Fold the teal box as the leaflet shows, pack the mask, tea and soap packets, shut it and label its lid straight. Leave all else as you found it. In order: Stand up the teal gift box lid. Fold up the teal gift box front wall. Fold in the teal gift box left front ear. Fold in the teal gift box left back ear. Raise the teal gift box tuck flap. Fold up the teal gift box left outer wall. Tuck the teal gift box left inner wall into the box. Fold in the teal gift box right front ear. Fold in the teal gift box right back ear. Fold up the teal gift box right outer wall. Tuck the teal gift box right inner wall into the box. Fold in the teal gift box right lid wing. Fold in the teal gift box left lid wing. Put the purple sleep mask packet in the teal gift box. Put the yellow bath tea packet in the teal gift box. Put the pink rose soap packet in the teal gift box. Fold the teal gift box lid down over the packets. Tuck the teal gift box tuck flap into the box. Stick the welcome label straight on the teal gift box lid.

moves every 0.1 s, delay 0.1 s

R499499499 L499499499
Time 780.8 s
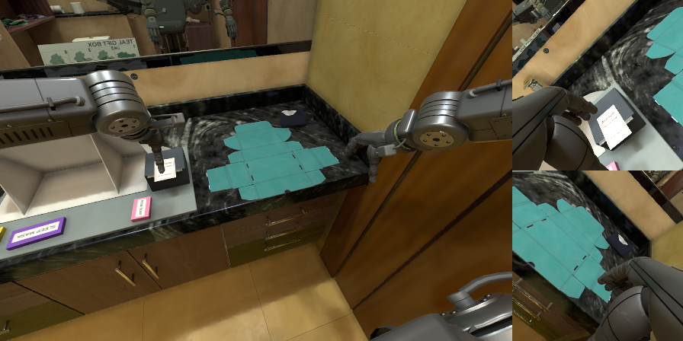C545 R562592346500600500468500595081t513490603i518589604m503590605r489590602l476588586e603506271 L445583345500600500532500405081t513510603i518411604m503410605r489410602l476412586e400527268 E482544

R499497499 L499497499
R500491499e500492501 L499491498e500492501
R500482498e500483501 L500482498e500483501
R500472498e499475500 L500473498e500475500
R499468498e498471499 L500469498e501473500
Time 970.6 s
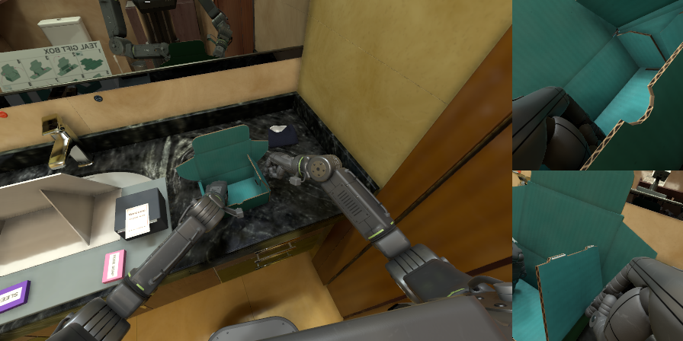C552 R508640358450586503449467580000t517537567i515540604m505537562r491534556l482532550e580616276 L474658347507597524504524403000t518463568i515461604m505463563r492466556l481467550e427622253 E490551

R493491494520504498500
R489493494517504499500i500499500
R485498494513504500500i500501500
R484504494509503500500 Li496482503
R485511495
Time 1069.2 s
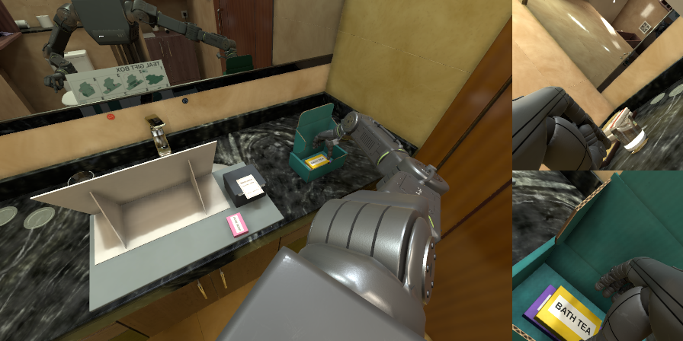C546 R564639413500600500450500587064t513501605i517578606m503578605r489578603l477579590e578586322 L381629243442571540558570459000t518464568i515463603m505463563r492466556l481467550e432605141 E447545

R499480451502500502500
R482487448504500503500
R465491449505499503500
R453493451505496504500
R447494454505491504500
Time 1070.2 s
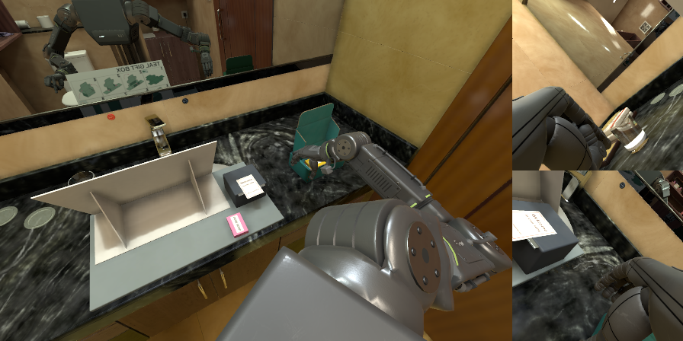C546 R536629377490599509429487569064t513501605i517578606m503578605r489578603l477579590e590595292 L381629243442571540558570460000t518464568i515463603m505463563r492466556l481467550e432605141 E447545

R449496465502466503500
R450497465501465501500
R450499466500466500500
R450502466500466498500
R449504467500466496500
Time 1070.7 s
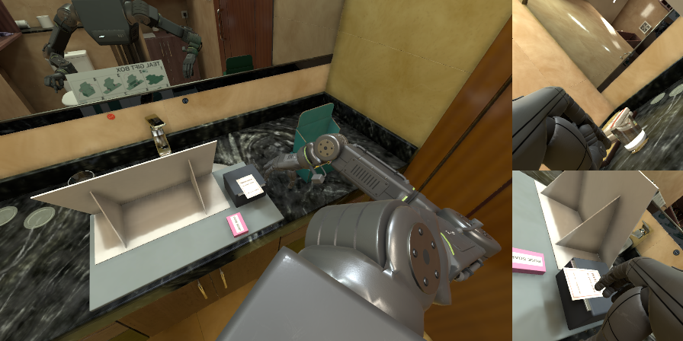C546 R515628362486599505405485527064t513501605i517578606m503578605r489578603l477579590e589595297 L381629243442571540558570459000t518464568i515463603m505463563r492466556l481467550e432605141 E447545

R449505467500466494500
R449506467500467493500
R450509468500468493500e476478553
R453511470500469493500
R463518475500475494500
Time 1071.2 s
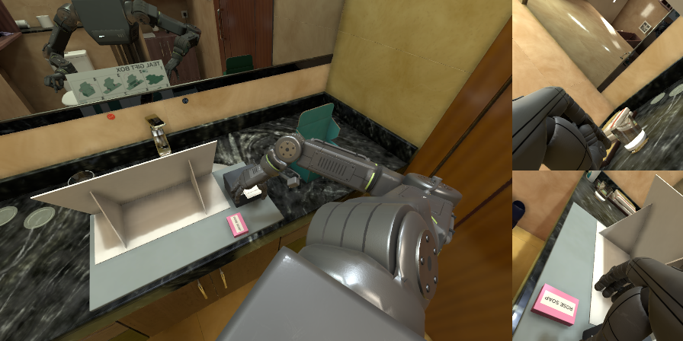C546 R493631348495600500402495479064t513501605i517578606m503578605r489578603l477579590e582589315 L381629243442571540558570459000t518464568i515463603m505463563r492466556l481467550e432605141 E447545

R474526482501482496500
R485536489501489498500
R493540495
R498531498
hold
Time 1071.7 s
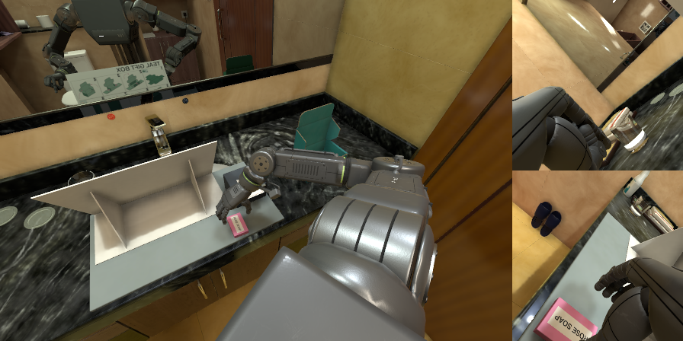C546 R485644341500600500409500459064t513501605i517578606m503578605r489578603l477579590e573587327 L381629243442571540558570459000t518464568i515463603m505463563r492466556l481467550e432605141 E447545

hold
R500501499500500500500
hold
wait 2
R500507499
R499515499
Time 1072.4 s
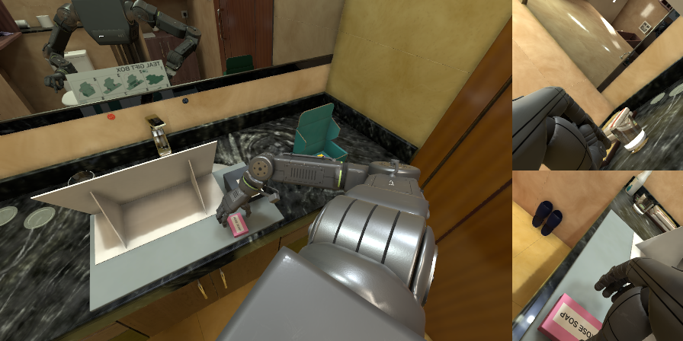C546 R485647342500600500409500458064t513501605i517578606m503578605r489578603l477579590e572590326 L381629243442571540558570459000t518464568i515463603m505463563r492466556l481467550e432605141 E447545

R499521499
R499522498500499500500
R500519498
R500515498
R500509499
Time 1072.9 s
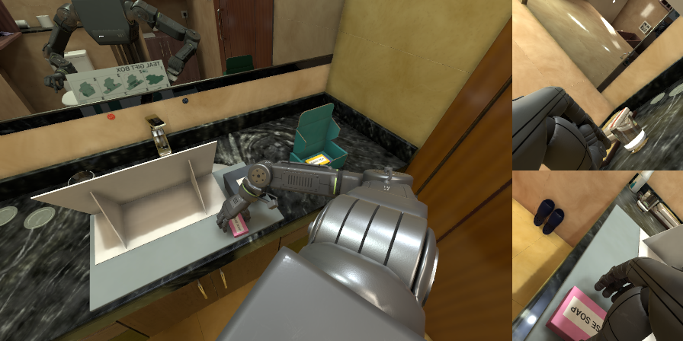C546 R484655341500600500409500458064t513501605i517578606m503578605r489578603l477579590e570594324 L381629243442571540558570459000t518464568i515463603m505463563r492466556l481467550e432605141 E447545

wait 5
R501500500
hold
hold
hold
Rt500504500i500496500m500495500r500496499l500496502
hold
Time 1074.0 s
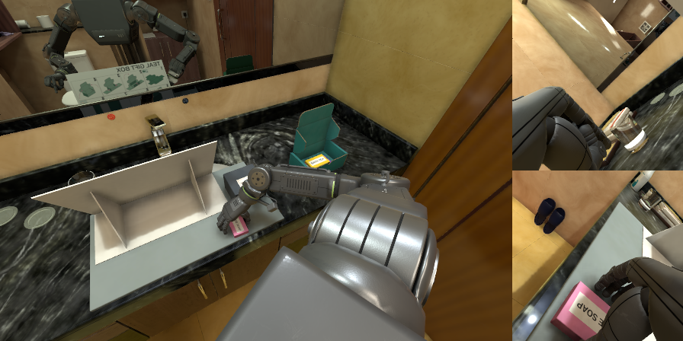C546 R484657342500600500409500458064t513501605i517578606m503578605r489578603l477579590e569596324 L381629243442571540558570459000t518464568i515463603m505463563r492466556l481467550e432605141 E447545

Rt500504500r500496500l500496501
Rt500504500i500497500m500495500r500494500l500494500
Rt500504500i500497500m500495500l500495500
Rt500504500i500496500m500495500r500495500l500495500
Rt500504500i500496500m500495500r500495500l500495500
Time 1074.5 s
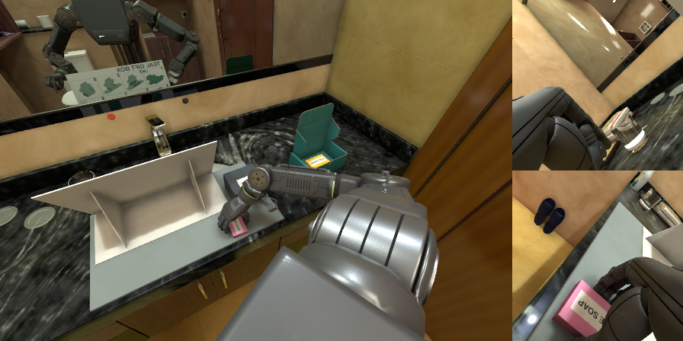C546 R484657342500600500409500458053t513507605i517573606m503572605r489570602l477570592e569596324 L381629243442571540558570459000t518464568i515463603m505463563r492466556l481467550e432605141 E447545

Rt500504500i500496500m500495500r500495500l500495500
Rt500504500i500496500m500495500r500495500l500495500
Rt500499500i500496500m500495500r501500500l500495500
Ri500496500m500495500r500501500l500495500
Ri500496500m500501500l500495500
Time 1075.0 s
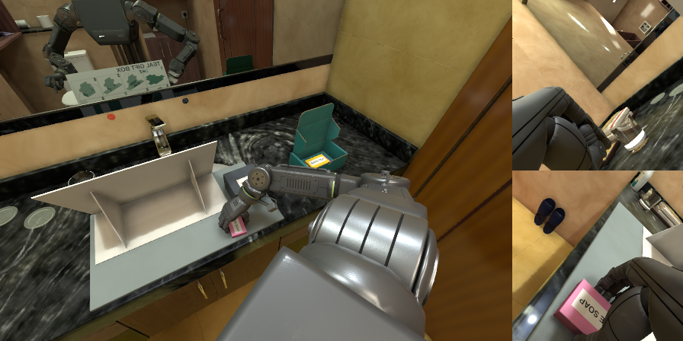C546 R484657342500600500409500458047t513508605i517569606m503567605r490566602l477563592e569596324 L381629243442571540558570459000t518464568i515463603m505463563r492466556l481467550e432605141 E447545

Ri500495500m500501500l500495500
Ri500495500l500495500
Rl500495500
Ri500495500l500501500
Ri500495500l500501500
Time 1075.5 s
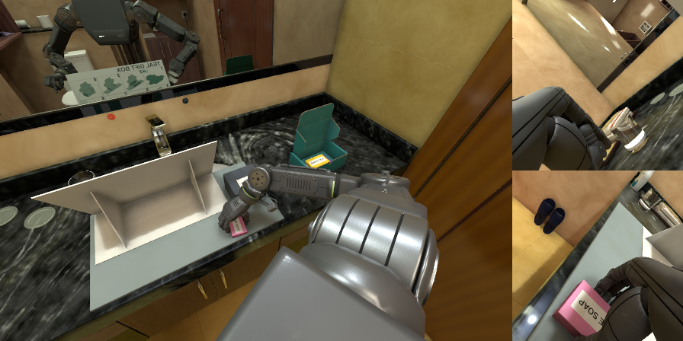C546 R484657342500600500409500458048t513507605i517566606m503567605r489567602l477556592e569596324 L381629243442571540558570459000t518464568i515463603m505463563r492466556l481467550e432605141 E447545

Ri500497500
Rt500506500i500496499m500499500r500499500l500505500
Rt500510500i500494499m500497500
Rt500514499i500492499r500498500
Rt501512499i500491499
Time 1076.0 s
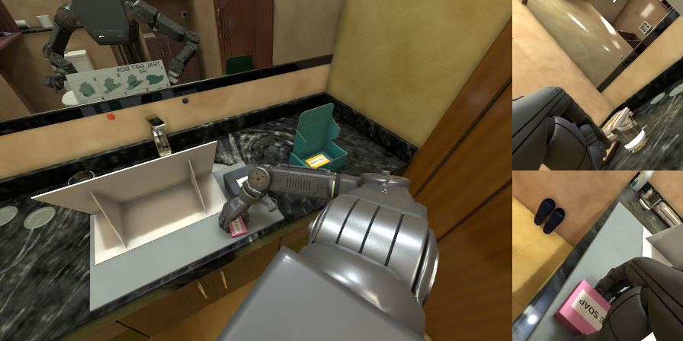C546 R484657342500600500409500458045t513509605i517566606m503567605r489566602l477562592e569596324 L381629243442571540558570459000t518464568i515463603m505463563r492466556l481467550e432605141 E447545

Rt501512498i500490498m500495499l500499500
Ri500489498r500498500
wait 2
R501489500
R501477500
R501460499
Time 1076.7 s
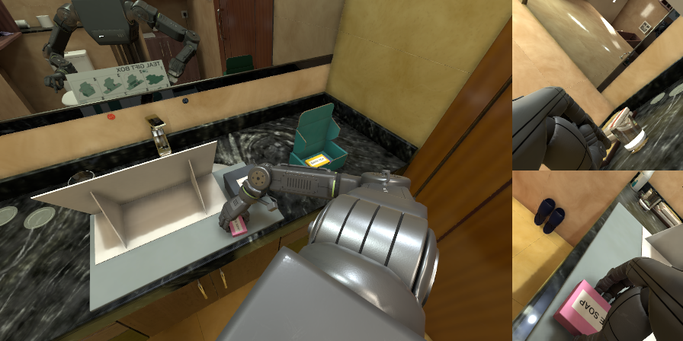C546 R484655342500600500409500458044t513509604i518565605m503565605r489565602l476561592e569595324 L381629243442571540558570459000t518464568i515463603m505463563r492466556l481467550e432605141 E447545

R502450499500501500500
R506447502500503501500
R512451506500507502500
R523462514499515504500
R534473521499522506500
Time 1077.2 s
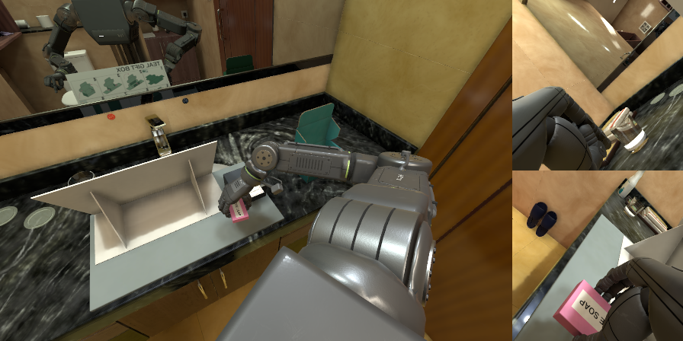C546 R487636343499600500407499463044t513509604i518565605m503565605r489565602l476561592e575584327 L381629243442571540558570459000t518464568i515463603m505463563r492466556l481467550e432605141 E447545

R545482528499528507500t502514499i500492499m500498500r500499500l500499500
R551488531500532508500
R555491533500534507500
R555494534500535506500
R555496534500535505500
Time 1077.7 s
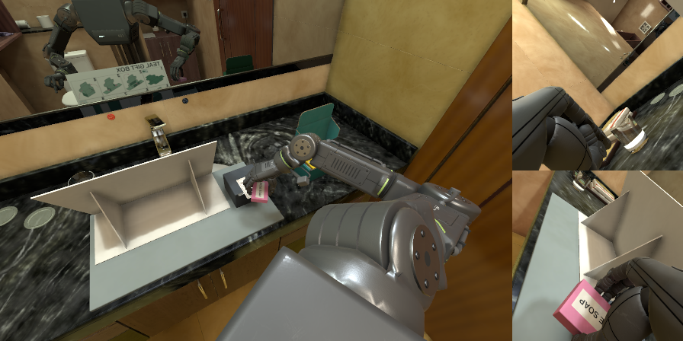C546 R504629355488599502401488504044t514509604i518566605m503565605r489564602l476560592e586590309 L381629243442571540558570459000t518464568i515463603m505463563r492466556l481467550e432605141 E447545

R554498534500535504500
R554501534499535502500t499513499i499491499m500496499r500498499
R553503534499536500500
R553505535498536498500
R553506535498535497500
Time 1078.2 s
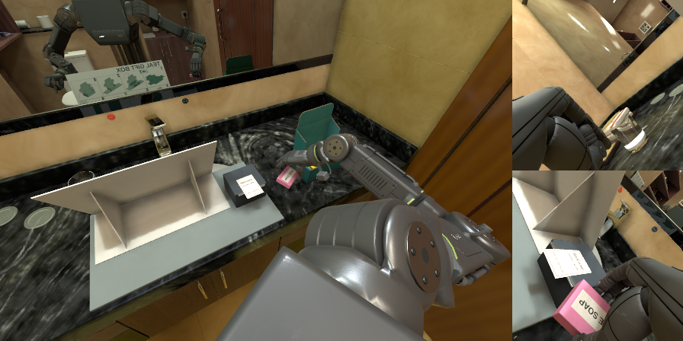C546 R527628370486599507416484552044t514509605i517565605m503565605r489564602l476560592e590594294 L381629243442571540558570459000t518464568i515463603m505463563r492466556l481467550e432605141 E447545

R553507536498533496500e502497500
R553507537497530496500
R553506539497524495500
R554506541496518495500
R553506542495510495500
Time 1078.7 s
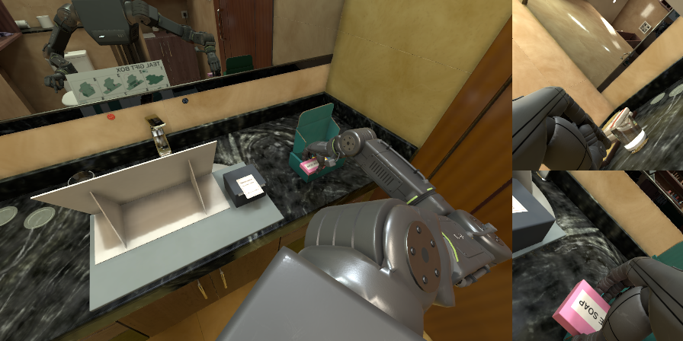C546 R549630387494600507445491583044t514509605i517565605m503565605r489564602l476560592e591593295 L381629243442571540558570459000t518464568i515463603m505463563r492466556l481467550e432605141 E447545

R550506544495505496500
R539506546495502496500
R525507547
R508510545498501498500
R496513541
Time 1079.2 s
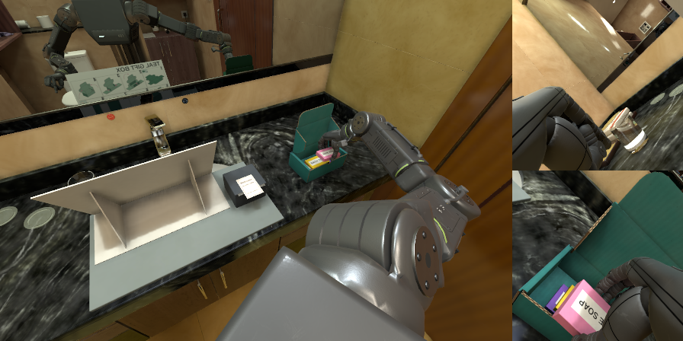C546 R565634406498600500450499586044t514509605i517565605m503565605r489564602l476560592e586588311 L381629243442571540558570459000t518464568i515463603m505463563r492466556l481467550e432605141 E447545

R493521530
R494529519
R497536509
R498537504501500499500
R499533501
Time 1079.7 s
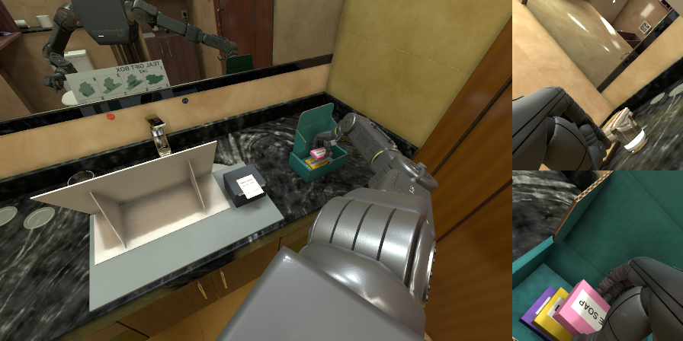C546 R563645416499600499450500587044t514509605i517565605m503565605r489564602l476560592e575587324 L381629243442571540558570459000t518464568i515463603m505463563r492466556l481467550e432605141 E447545

R500525500
R500515499
Rt499514498r501499500
hold
R500501498
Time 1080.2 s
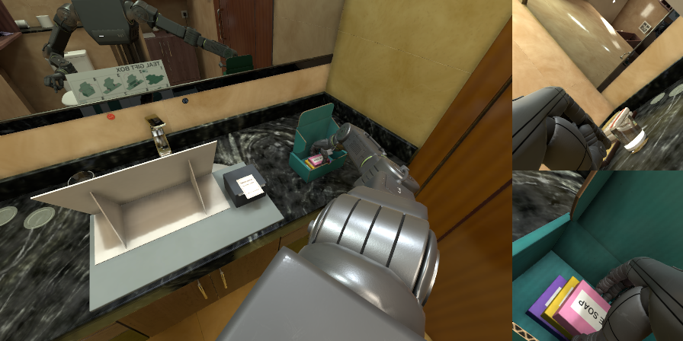C546 R563653417500600500450500587044t514509604i517565605m503565605r489564602l476560592e570591327 L381629243442571540558570459000t518464568i515463603m505463563r492466556l481467550e432605141 E447545

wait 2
Rt499507500i500496500m500499500r500499500
Rt501500500i500500501m500499500r499500500
Rt500499500i500501500m500501500r500501500l500501500
Rt500499500i500502500m500502500r500502500l500502500
Rt500498500i500503500m500503500r501503500l500503500
Rt500498500i500504500m500503500r500504500l500504500
Rt500495500i500509500m500507500r500508500l500511500
Rt499497500i501511499l500513500
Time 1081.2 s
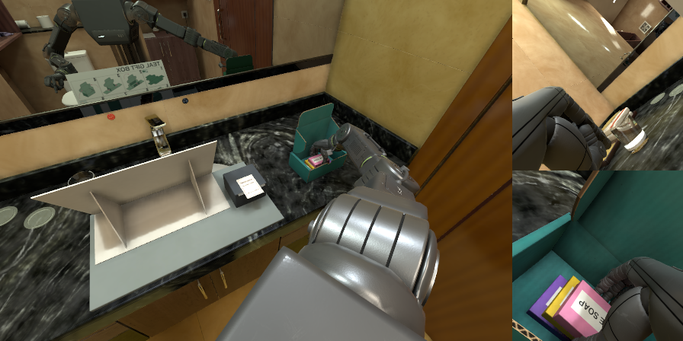C546 R563653417500600500450500587050t513506604i517567605m503568605r490568602l476564592e570591327 L381629243442571540558570460000t518464568i515463603m505463563r492466556l481467550e432605141 E447545

Rt499499500i501510499m500506500
Ri501502500m501506501l501504499
Rt500501500i500498500m500502500
Rt500501500
Ri500498500m500499500
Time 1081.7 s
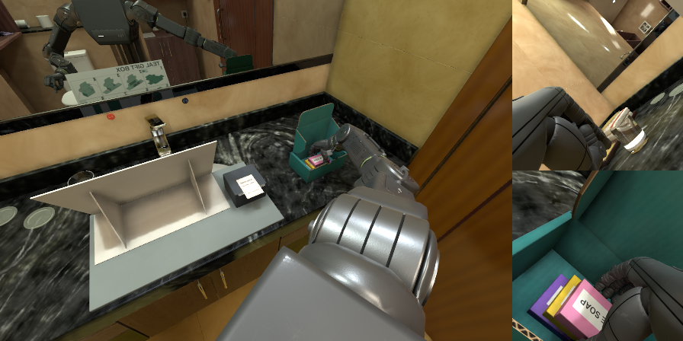C546 R563654417500600500450500587059t513504604i518575605m503575605r490574602l477576591e569591326 L381629243442571540558570459000t518464568i515463603m505463563r492466556l481467550e432605141 E447545

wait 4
R500498498
hold
hold
hold
R501488498 L506505503499502499500
R502475497 L512510507498505497500
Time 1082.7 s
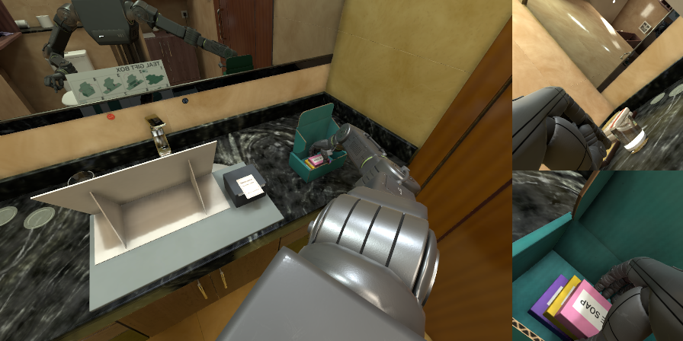C546 R563653417500600500450500587058t513504604i518574605m503574605r490574602l477576591e570591326 L381629243442571540558570459000t518464568i515463603m505463563r492466556l481467550e432605141 E447545

R503461495e524482490 L517514509497507496500
R504454491501500501500 L518515509496507496500
R509456483503498502500 L518515510496507496500
R515463474506497504500 L518515510496507496500
R522472467511496507500 L518515511497507495500
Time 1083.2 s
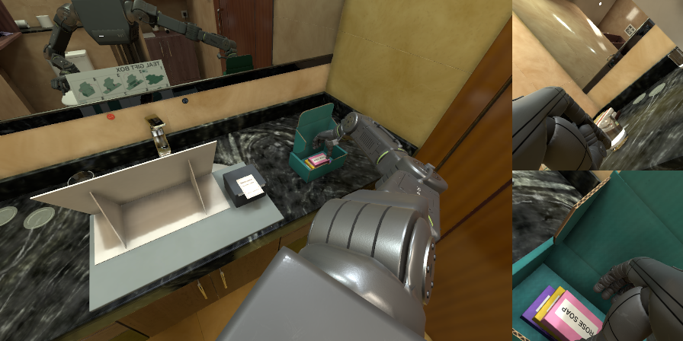C546 R564639414499600501450498586058t513504604i518574605m503574605r490574602l477576591e579585321 L387635247449576541558566451000t518464568i515463603m505463563r492466556l481467550e432607143 E447545

R525479464515496508500 L518515511497508495500
R524484467518496510500 L518515510497508495500
R519487473521497511500 L517514510496507496500
R515489478522497511500 L511510507497505497500
R512491481522498511500
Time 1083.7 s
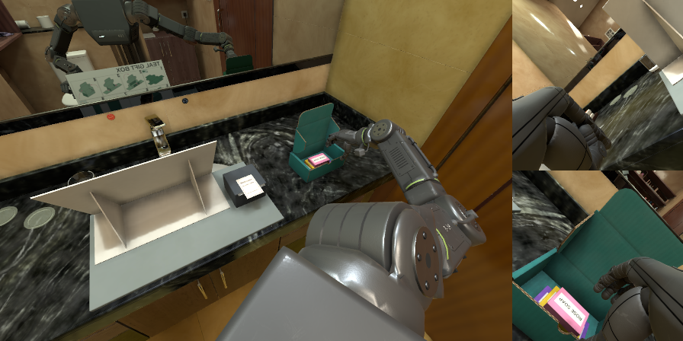C546 R572630402487597522446474580058t513504604i518574605m503574605r490574602l477576591e587594302 L395641252459581542556559442000t518464568i515463603m505463563r492466556l481467550e431609145 E447545

R508494487516498508500
L500500499
L500500499
hold
hold
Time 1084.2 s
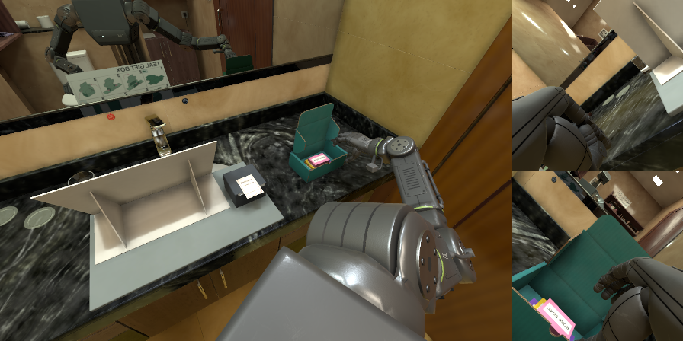C546 R576627398477588541448453572058t513504604i518574605m503574605r490574602l477576591e584603293 L397643253461582542556557440000t518464568i515463603m505463563r492466556l481467550e431609146 E447545

hold
hold
hold
R499499499 L499500499
hold
hold
R499500499
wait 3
Rt504502501i500503500
Rt524515500i501510499m500508500r500504500l500501500
Rt543536490i502527492m500527498r499515499l498506498
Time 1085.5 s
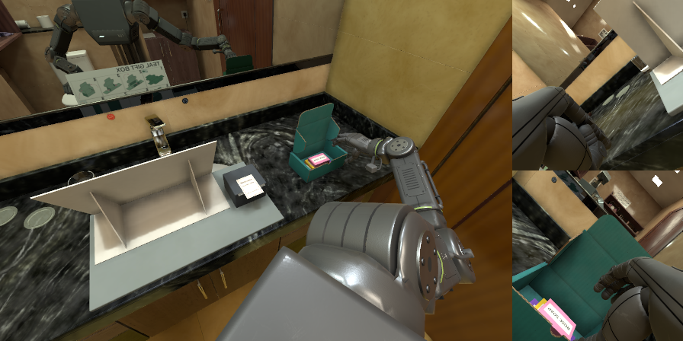C546 R575627398477588541448453572058t515505605i518576605m503575605r490574602l477576591e584603293 L396643253461582542556557440000t518464568i515463603m505463563r492466556l481467550e431609146 E447545

Rt543555474i504536483m500544488r497533492l494515492
Rt520564462i504534479m500540485r496538484l492520487
Rt494553465m500525486r497531482l492521483
Rt485531480m500510492
Rt489511495i499500501m500502498r499506495
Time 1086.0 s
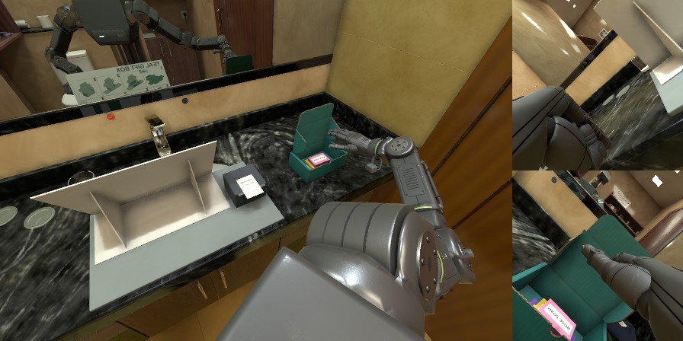C546 R575627398477588541448453572029t557580566i522618584m503623591r486617586l468599576e584603293 L396643253461582542556557440000t518464568i515463603m505463563r492466556l481467550e431609146 E447545

Rt495496505i494481516m500483510r500494505l499501499
Rt494483510i491454524m500443513r502461518l501483511
Rt486471510i494433519m501418486r505425503l508447511
Rt476463501i498440507m502432463r505425471l513433487
Rt476467495i501462498m502467461r504452455l512449466
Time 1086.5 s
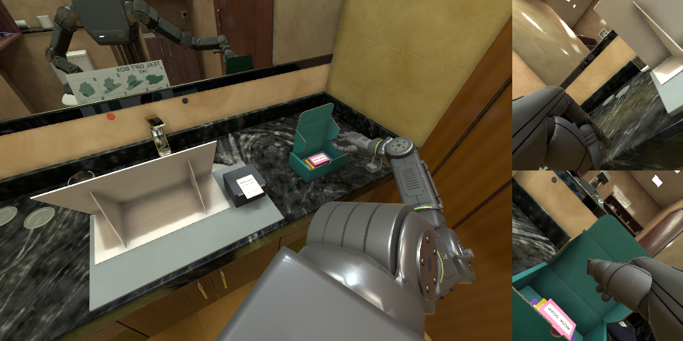C546 R575627398477588541448453572000t540566574i514566608m504554595r489564598l472568587e584603293 L396643253461582542556557440000t518464568i515463603m505463563r492466556l481467550e431609146 E447545

Rt483480494i500486497
Rt492490497i500498499m500499493
Ri500497499l501500495
R500497500t499499499 L499498499
R500491500t499499499e502491500 L499492499e498491500
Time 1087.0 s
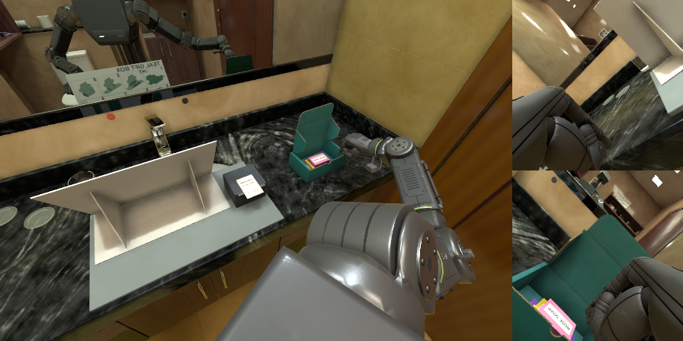C546 R575627398477588541448453572000t520538569i514541605m505537563r492534556l481532551e584603293 L396643253461582542556557440000t518464568i515463603m505463563r492466556l481467550e431609146 E447545

R500483499t499499499e502482499 L499484499e498482500
R500474499e501475499 L500475499e498474500
R500468498t499500500e502472499 L500469498e498471499
R500469499t499500500e501472499 L500469499e498472499
R499470499e501473500 L500471499e499473499
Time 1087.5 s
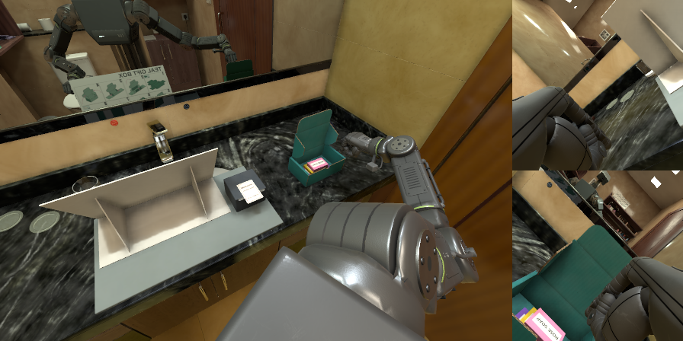C546 R575626398477588541448453572000t519537568i515540604m505537563r492534556l482532550e585603293 L396641253461582542556557440000t518464568i515463603m505463563r492466556l481467550e430609146 E447545

R499473499t499500500e500474500 L500474499e500474500
R500473499e500474500 L500474499e500474500
R500474499e500474500 L500474499e500474500
R500474499e500474500 L500475499e500474500
R500478499e498476500 L500479499e502476501
